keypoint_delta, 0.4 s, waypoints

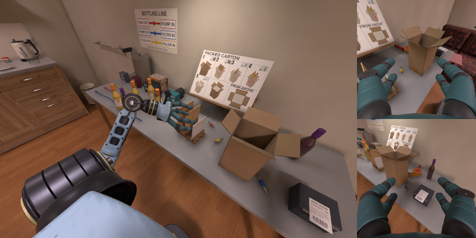R 447 312 -71, 10 27 96, 99 -12 -7, 82, tips 19 -49 131, 19 50 131, -19 50 131, -19 -50 131. L 41 326 371, 94 34 1, 3 -6 -100, 83, tips 19 49 131, 19 -50 131, -19 -50 131, -19 50 131. Base. Head 38 42. Camera 632, 0 67 74, 100 0 0

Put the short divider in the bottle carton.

R500500500534496498467504502t500519500i500483500m500483500r500518500 L502520517498530604456525530t500482500i500517500m500517500r500483500 B500500500
